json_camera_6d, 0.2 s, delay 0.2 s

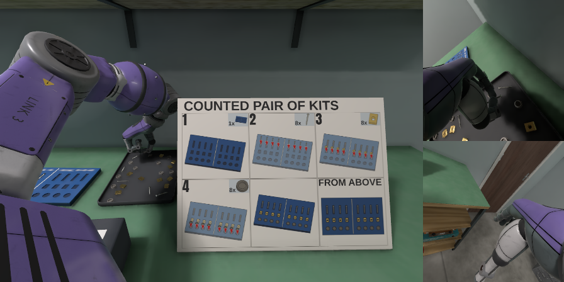R 424 219 -148, 12 83 55, 69 -47 55, 96, tips 15 -12 123, 21 106 124, 4 106 125, -13 107 122. L -236 44 667, -3 89 45, 100 4 -1, 0, tips 18 -38 106, 20 -51 108, 7 -44 65, -10 -42 58. Base. Head 45 27. Camera 368, 0 -89 -45
{"right": {"position": [0.424, 0.219, -0.148], "rotation": [-0.709, -0.315, 0.632, 0.695, -0.468, 0.546], "gripper": 0.096, "thumb": [0.015, -0.012, 0.123], "index": [0.021, 0.106, 0.124], "middle": [0.004, 0.106, 0.125], "ring": [-0.013, 0.107, 0.122]}, "left": {"position": [-0.236, 0.044, 0.667], "rotation": [0.025, -0.447, 0.894, 0.999, 0.041, -0.008], "gripper": 0.000, "thumb": [0.018, -0.038, 0.106], "index": [0.020, -0.051, 0.108], "middle": [0.007, -0.044, 0.065], "ring": [-0.010, -0.042, 0.058]}, "base": [0.000, 0.000, 0.000], "head": [0.787, 0.463]}

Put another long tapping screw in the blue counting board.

{"right": {"position": [0.424, 0.219, -0.149], "rotation": [-0.709, -0.315, 0.632, 0.695, -0.469, 0.546], "gripper": 0.096, "thumb": [0.015, -0.012, 0.123], "index": [0.021, 0.106, 0.124], "middle": [0.004, 0.106, 0.125], "ring": [-0.013, 0.107, 0.122]}, "left": {"position": [-0.316, 0.044, 0.624], "rotation": [0.026, -0.449, 0.893, 0.999, 0.040, -0.009], "gripper": 0.000, "thumb": [0.018, -0.041, 0.104], "index": [0.020, -0.048, 0.105], "middle": [0.007, -0.045, 0.065], "ring": [-0.011, -0.042, 0.057]}, "base": [0.000, 0.000, 0.000], "head": [0.787, 0.463]}
